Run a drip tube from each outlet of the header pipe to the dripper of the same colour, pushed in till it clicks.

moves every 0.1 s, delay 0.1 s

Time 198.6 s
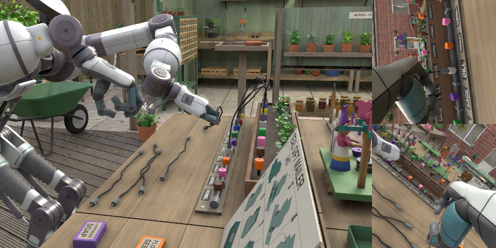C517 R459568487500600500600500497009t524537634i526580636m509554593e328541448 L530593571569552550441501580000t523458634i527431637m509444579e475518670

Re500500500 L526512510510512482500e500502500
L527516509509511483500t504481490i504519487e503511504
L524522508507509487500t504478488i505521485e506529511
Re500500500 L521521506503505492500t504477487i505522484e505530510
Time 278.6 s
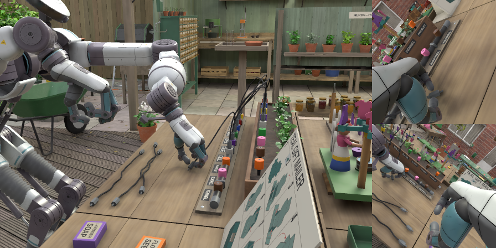C517 R445568473500600500600500497010t524537633i526579635m509554593e311542450 L509624539513598515424500566009t524463633i526420635m508446593e477544661

L500502500
hold
Lt500498500i500503500
Lt500497500i500505500
Lt500497500
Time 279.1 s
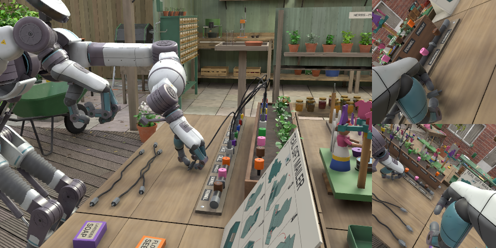C517 R445568473500600500600500497010t524537633i526579635m509554593e311542450 L508625539513598515425500566009t524463633i526421635m508446593e477544661

Lt500497500i501505500
Lt500497500i501505500
Lt500497500i501505500
Lt501496498i501504498
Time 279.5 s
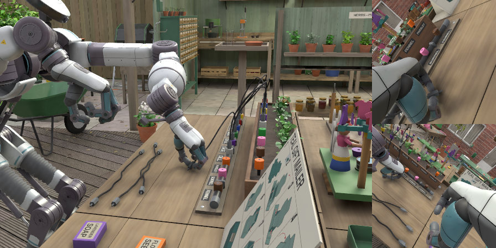C517 R445568473500600500600500497010t524537633i526579635m509554593e311542450 L509625539513598515425500566003t524459634i527427636m508446593e477544661

Lt502485492i503514491m500500497
Lt504475485i505523484m500501496
Lt504475484i505524483m500500496
L500498500t504473484i505526482m500500496
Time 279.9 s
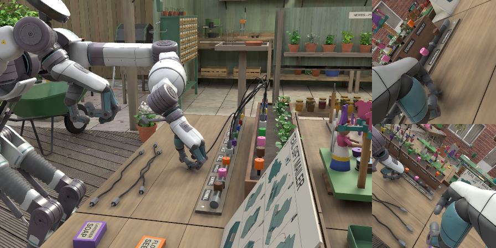C517 R445568473500600500600500497010t524537633i526579635m509554593e311542450 L509625539513598515425500566000t525457632i528429635m508446590e477544661

L500495500m500500496
L500491500t503474485i505525483m500500496
L500488500t503478487i505522486m500500496
L500485500t502481490i504519489m501500496
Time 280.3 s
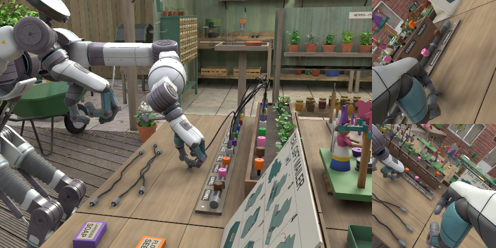C517 R445568473500600500600500497010t524537633i526579635m509554593e311542450 L509623539513598515425500566000t525456633i527429635m508446585e477543661

L500485500t502485492i503515491m501500496e500487501
L500487500t501488494i503513492m500500496e500488500
L500490500m500499497
L500495500
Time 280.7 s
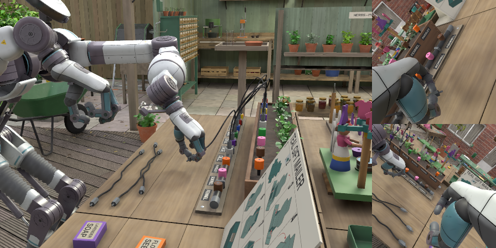C517 R445568473500600500600500497010t524537633i526579635m509554593e311542450 L509616539513598515425500566000t525456633i531430636m509446580e477539662

hold
hold
hold
L501493503
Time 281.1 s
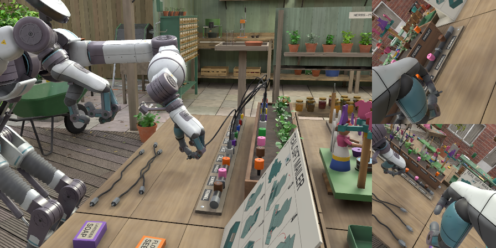C517 R445568473500600500600500497010t524537633i526579635m509554593e311542450 L509615539513598515425500566000t524456633i529429636m509445578e477539662

L504486506501500499500
L507476511504502496500
L508469514507504493500e498472503
L509467514511506489500
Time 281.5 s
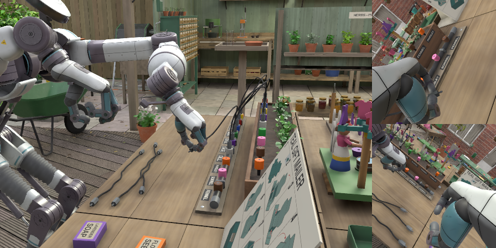C517 R445568473500600500600500497010t524537633i526579635m509554593e311542450 L511606543519596520427500568000t524456633i529429636m509445578e477532664

L507469512514507486500t503487493i501514491m500499500
L506474510516507484500t503485492i501516490
L507475508515508483500t503483491i503517489
L507478508515508482500t503481489i503519487e492470489
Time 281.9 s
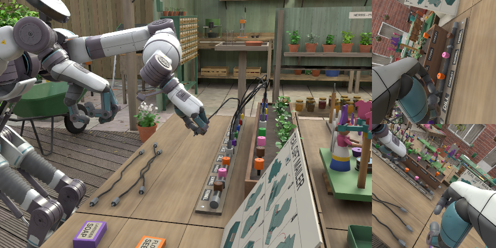C517 R445568473500600500600500497010t524537633i526579635m509554593e311542450 L515595548539585535433500574000t525457633i532430635m509444578e475522662

L507478509514508482500t503480489e491469490
L508479508513508481500t504478487i503521485
L510479506513508481500t504475485i505523483
L515483503512508481500t504472483i506525481e498496495
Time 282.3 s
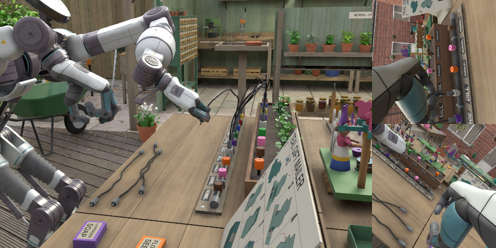C517 R445568473500600500600500497010t524537633i526579635m509554593e311542450 L519584552564563544443501582000t525457633i527430635m509444578e472510658

L520486500511508481500e501505496
L526493497511508481500e502509495
L532497495510507481500t504474484i506524482e504517494
L538501494507506484500e506523498
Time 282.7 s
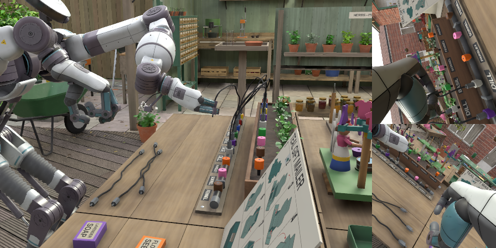C517 R445568473500600500600500497010t524537633i526579635m509554593e311542450 L529578552583535544453500588000t525456633i527430635m509444578e472509656

L545502493505505489500t504473483i506526481e508530502
Re500499501 L550503493503503494500e507529501
L552504493e504523496
L550506493e502517491
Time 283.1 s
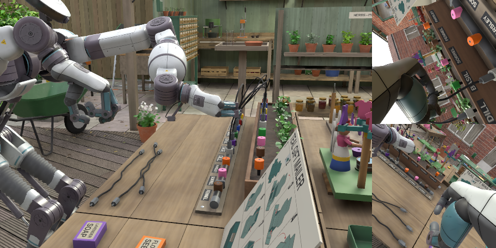C517 R445568473500600500600500497010t524537633i526579635m509554593e311542450 L552578550588520542457500590000t525456633i527430635m509444578e475522655

L545509493t503470481i506528480e501516488
L536514496e501516490
L527514498e500512492
L515515500e501512495
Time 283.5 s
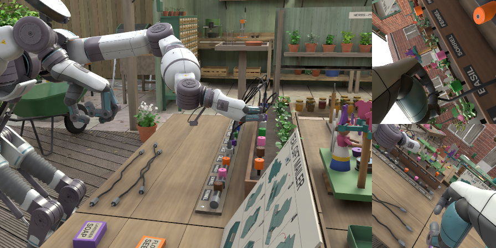C517 R445568473500600500600500497010t524537633i526579635m509554593e311542450 L568583548588520542457500590000t525456634i527430636m509444578e475529650

L508510500
L503506500t504471482i506528480
L501502500t503475485i505525483m500499499
Lt502478487i504522486m500499497
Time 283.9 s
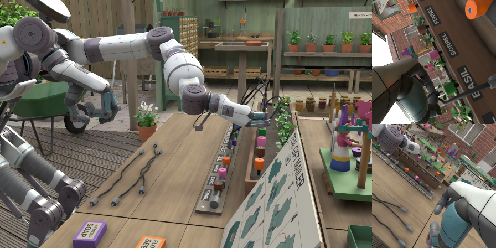C517 R445568473500600500600500497010t524537633i526579635m509554593e311542450 L570585548589520542457500591000t525456634i527430636m509444578e475531649

Lt502482490i504519489
Lt501484492i503516491m500500499
L499502501m500501501
L499503502
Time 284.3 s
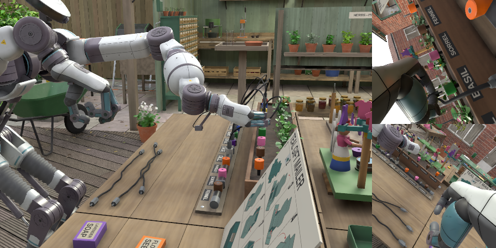C517 R445568473500600500600500497010t524537633i526579635m509554593e311542450 L570586548589520541458500591000t525456634i527430637m509443576e475531650

L499504502
L500504501m500500502
L500504500
L499503500
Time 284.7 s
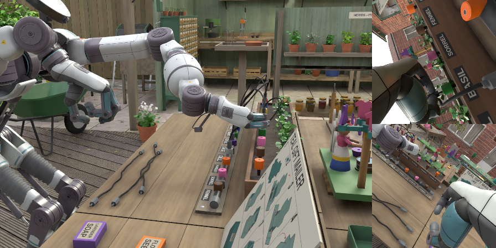C517 R445568473500600500600500497010t524537633i526579635m509554593e311542450 L569587549589520542458500591000t524456634i527430637m509444578e475532650

L496502500
L494502500t503481490i504519488
L494502500t503478488i505522486
L495503500t503476486i505524484
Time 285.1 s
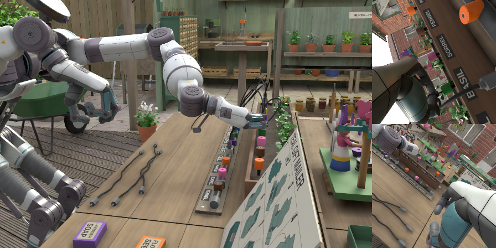C517 R445568473500600500600500497010t524537633i526579635m509554593e311542450 L568587549589520541458500591000t524456634i527429637m509444579e475532651

Lt504473483i506527481
L499503501t505471481i507530478
L501503500t505470479i507531476
L502504500
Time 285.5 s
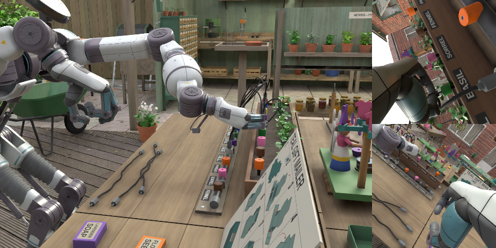C517 R445568473500600500600500497010t524537633i526579635m509554593e311542450 L568588549589520542458501591000t524455634i527429637m509444579e475532650

L502505500
L501506500
L501506500
L501506501
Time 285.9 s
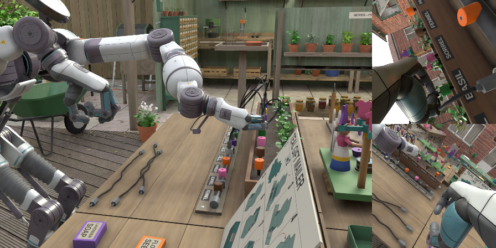C517 R445568473500600500600500497010t524537633i526579635m509554593e311542450 L568588549589520542458500591000t524455634i527429637m509444579e475533650

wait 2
L501504500t505472482i507528479m500500501
L500503500t502485490i503516488m500501506
L500501501t501500497i500499496m499499509e500497499
L500500501t500506500i499493498m499501511e499494500
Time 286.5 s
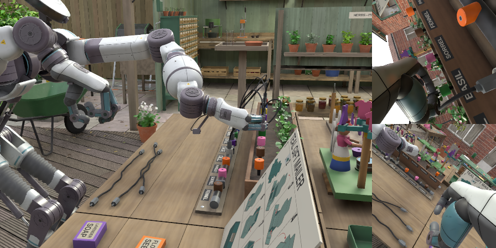C517 R445568473500600500600500497010t524537633i526579635m509554593e311542450 L568588549589520542457500590000t524455633i530428637m509445584e475533650

L499494500t500508500i496494498m500501509
L500486501t500507501i497495500
L502486502t500502500i499499500
L504489502
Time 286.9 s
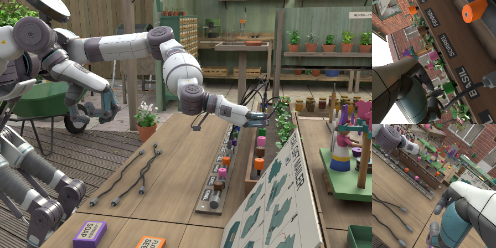C517 R445568473500600500600500497010t524537633i526579635m509554593e311542450 L568584549589520541458500591008t524462633i526422635m509446593e475530651

L503494501
hold
L500499500
Lt500497500i500501500
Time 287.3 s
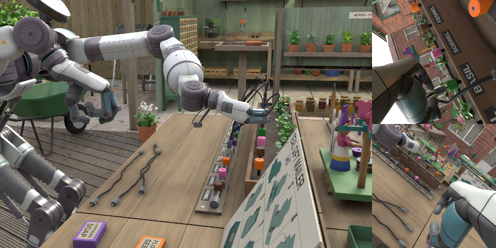C517 R445568473500600500600500497010t524537633i526579635m509554593e311542450 L569583550589520541458500591007t524461633i526422635m509446593e475529652

Lt500494500i500505500
hold
Li500505500
Lt500498500i501505500
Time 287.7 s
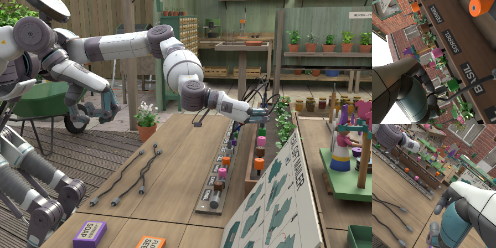C517 R445568473500600500600500497010t524537633i526579635m509554593e311542450 L569583550589520541458500591000t524456633i527427635m509446593e475529652

Lt500498500i501505500
Lt500497500i501505500
Lt500496500i500505500
Lt500496500i500505500
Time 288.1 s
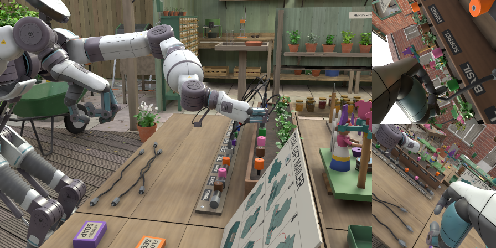C517 R445568473500600500600500497010t524537633i526579635m509554593e311542450 L569583550589520541458500591000t524454634i528431636m509446593e475529652

Lt500500499i500501499
Lt502488493i503512493m500500498
Lt504477486i505522485m500501496
L501501501t505470481i505528479
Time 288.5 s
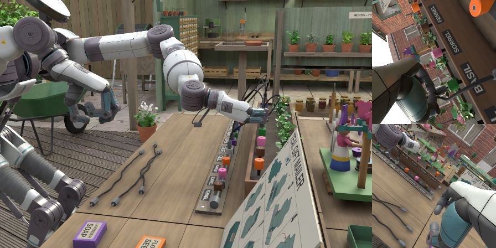C517 R445568473500600500600500497010t524537633i526579635m509554593e311542450 L569583549589520541458500591000t525452633i530435635m509446592e475529652

L501504501i504525481m500500496
L501507501m500500496
L501510501m500500496
L502513501m500500496
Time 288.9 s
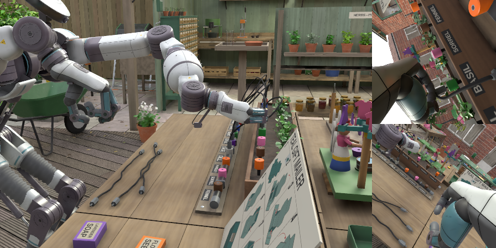C517 R445568473500600500600500497010t524537633i526579635m509554593e310542450 L569583550589520541458501591000t524449632i528436634m509446586e475530652

L503516501m500500496
L503518501m500500496e500505498
L503519501m500500496
L502517501m500499497
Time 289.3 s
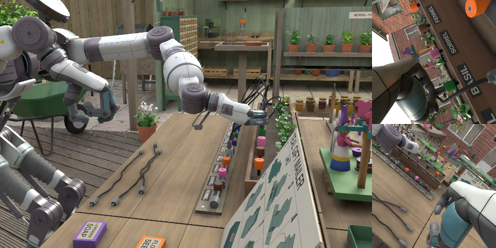C517 R445568473500600500600499497010t524537633i526579635m509554593e311542450 L569585550589520541457501590000t524449632i528436634m509446581e475531651

hold
Lm500498499
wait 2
L501508501t505477486i505522484m500500501
L500501500t502491494i502508493m500501506
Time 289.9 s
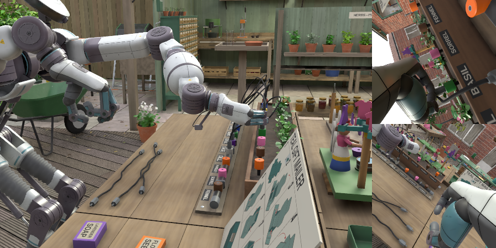C517 R445567473501600500600499497010t524537633i526579635m509554593e311542450 L569585550589520542457501590000t524449632i528436634m509444579e475531651

L500499500t501508501i499491500m500503510
L499500500t500514502i498485501m500501509
L492499497t501516503i498484502m500499505
L483497494m500499505e498492497
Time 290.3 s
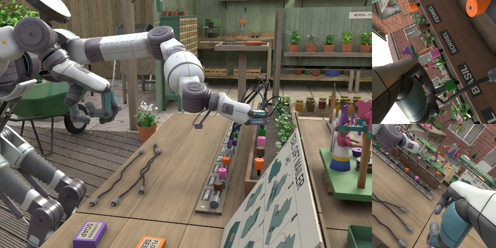C517 R445568473500600500600500497010t524537633i526579635m509554593e311542450 L569584550589521542457500591002t524458633i527424635m509446589e475530651

L467493491t500503500i499498500e498489498
L452491490i500502500e498488497
L442491492t500498500e498487499
L439489496t500499500e497484497
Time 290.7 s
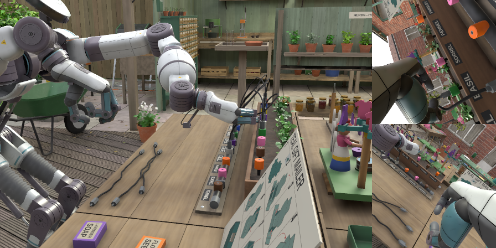C517 R445568473500600500600500497010t524537633i526579635m509554593e311542450 L556582546589520541458500591011t524464633i526420635m509445593e475526651

L438490500500499501500e497484499
L440488503499497503500e497486498
Re501501499 L447492505496492510500e499493496
L456493504492487516500e500500496
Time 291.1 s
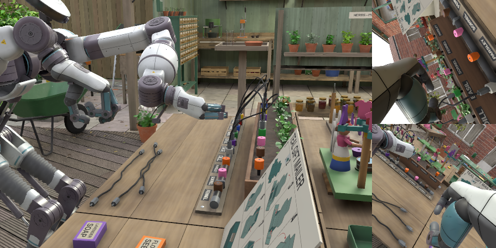C517 R445568473500600500600500497010t524537633i526579635m509554593e311542450 L530578545588522541457500591009t524463633i526421635m509445593e474520651

L464495504489485520500e501506497
L470494505487484521500e502508501
L473495507486484521500e503512503
L474495507485484520500e503512505
